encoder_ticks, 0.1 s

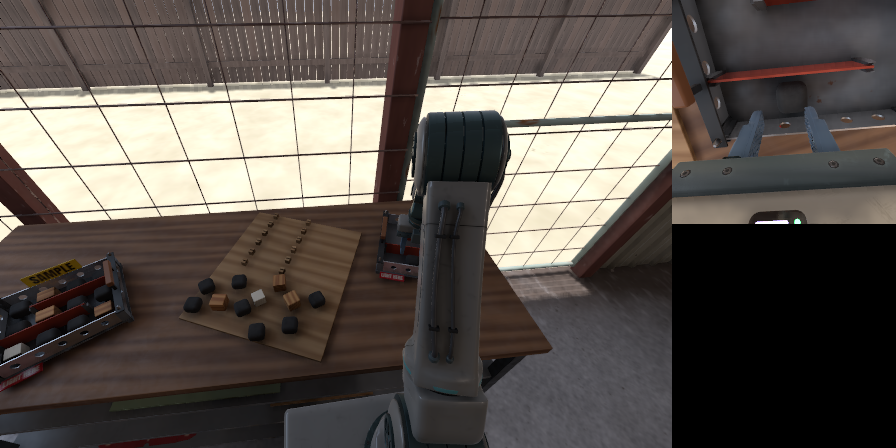R joints 9 32 -13 107 10 42 -7, 526 -162 945, 0 0 -100, -34 -94 0, 45. Torso joints 547. Base. Camera 6 138 1565, 73 -10 -68, -13 -99 0
2154,2410,1906,3261,2156,2529,1970,45,547,0,0,2048

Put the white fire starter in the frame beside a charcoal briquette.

2079,2366,1890,3298,2153,2536,2075,45,547,0,0,2048
